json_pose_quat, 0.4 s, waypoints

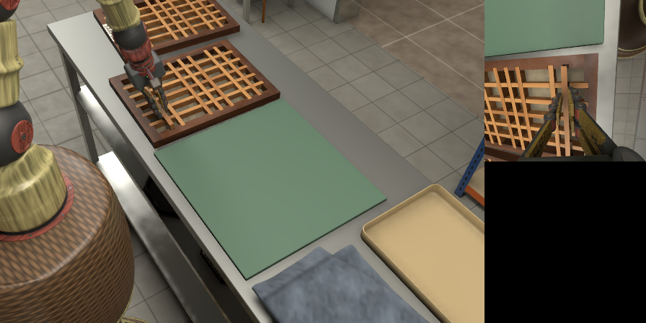R 527 195 57, 20 -4 -98, -93 32 -21, 11. Base. Camera -195 -665 1056, 53 41 -74, 64 -77 3
{"arm": {"position": [0.527, 0.195, 0.057], "rotation": [0.071, -0.579, 0.808, -0.078], "gripper": 0.011}, "base": [0.000, 0.000, 0.000]}

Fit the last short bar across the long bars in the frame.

{"arm": {"position": [0.524, 0.192, 0.055], "rotation": [0.064, -0.582, 0.807, -0.081], "gripper": 0.000}}
